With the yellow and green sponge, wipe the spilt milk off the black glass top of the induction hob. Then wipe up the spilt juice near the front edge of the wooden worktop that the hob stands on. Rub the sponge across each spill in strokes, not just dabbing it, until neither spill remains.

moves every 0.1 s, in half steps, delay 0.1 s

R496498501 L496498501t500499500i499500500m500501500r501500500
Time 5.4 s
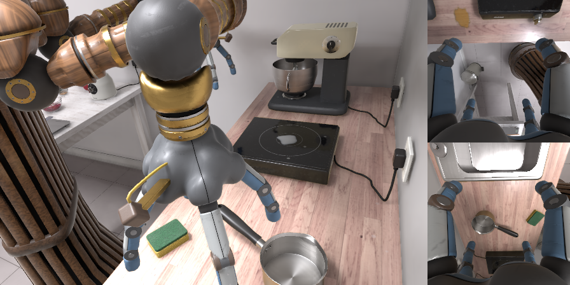C531 R485587326500600500469500595196t500390679i609500679m500609679r391500679e495521428 L480593526500600500531500405195t500610679i610500679m500390679r390500679e418528609

R496486501 L495502491t500494500i494500500m500506500r506500500
R495470503 L491506473500498500500t500488500i488500500m500512500r512500500
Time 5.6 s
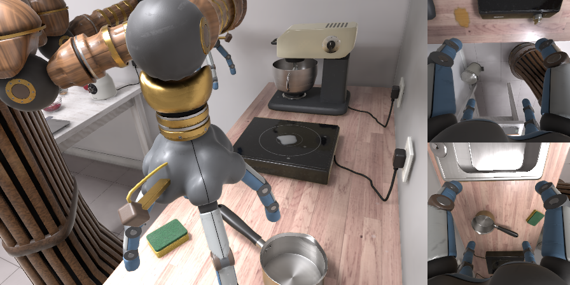C531 R485586326500600500469500595196t500390679i609500679m500609679r391500679e495521428 L480593526500600500531500405195t500609679i609500679m500391679r391500679e418528609

R491448506 L487510450500496500500t500489500i488500500m500512500r512500500
R484428510 L482514426500496500500t500491500i489500500m500511500r511500500
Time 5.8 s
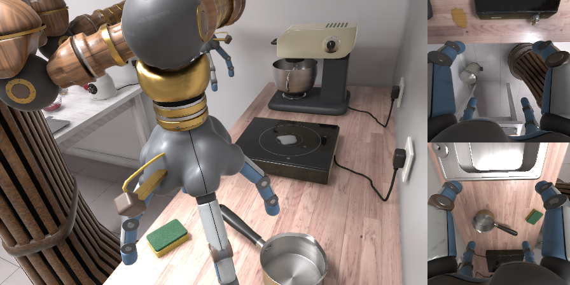C531 R485582326500600500469500595196t500390679i609500679m500609679r391500679e495519429 L479594522500600500532500405181t500600679i600500679m500400679r400500679e419528608

R477418516 L478520411500496500500t500495500i489500500m500511500r511500500
R474418519 L476522403499494498500t500495500i489500500m500511500r511500500
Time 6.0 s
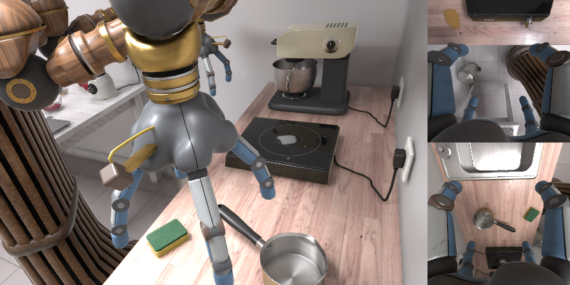C531 R483574327500600500469500595196t500390679i609500679m500609679r391500679e493515430 L477596513499600500534501406170t500595679i594500679m500406679r406500679e424528604

R473418522 L476522401499494498500t500494500i489500500m500511500r511500500
R471418524 L476522401498494501500t500493500i489500500m500511500r511500500
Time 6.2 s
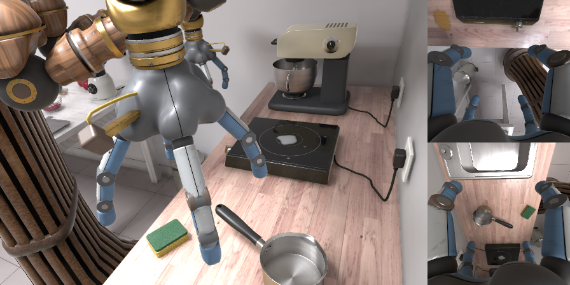C531 R480565330500600500469500595196t500390679i609500679m500609679r391500679e491510431 L475599502500600501536501407159t500592679i587500679m500413679r413500679e430528598

R469418523 L476522401498494501500t500492500i489500500m500511500r511500500
R469420525e483470515 L476524403498494499500t500492500i488500500m500512500r511500500
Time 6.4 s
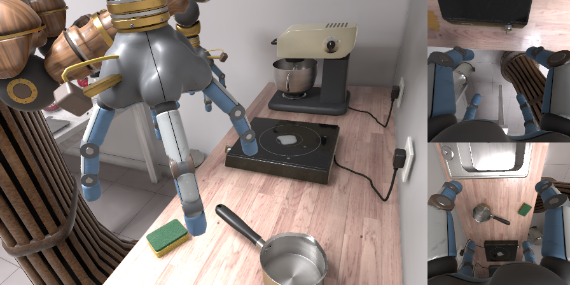C531 R478556332500600500469500595196t500390679i609500679m500609679r391500679e489505433 L473601491499600501539501408148t500587679i580500679m500420679r420500679e437528591

R471424522 L476522403499494498500t500491500i489500500m500511500r511500500
R476432519 L474522403500494500500t500491500i495500500m500505500r505500500
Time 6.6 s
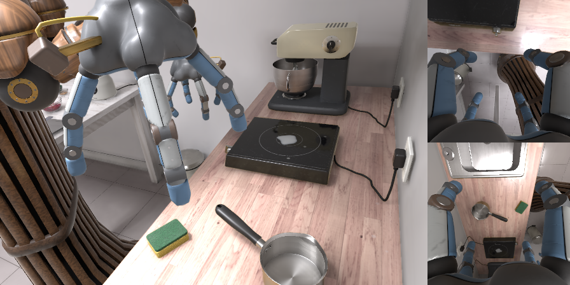C531 R474548335500600500469501595196t500390679i609500679m500609679r391500679e487501435 L470604480500600501541501409136t500582679i573500679m500427679r426500679e443529582

R483446513 L476522401498494501500t500491500i496500500m500504500r505500500e546522417
R488460509 L476524403498494499500t500491500
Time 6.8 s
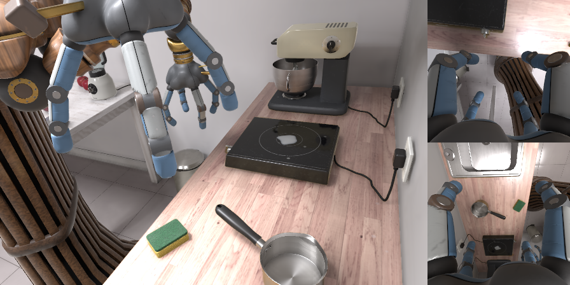C531 R472541336500600500469500595196t500390679i609500679m500609679r391500679e485497436 L468607469500600501543501410126t500576679i570500679m500430679r430500679e449529573

R493476506 L476526403498494499500t500501500i497500500m500503500r503500500
L476524403498494499500t500493499i484500498m500516498r515500498
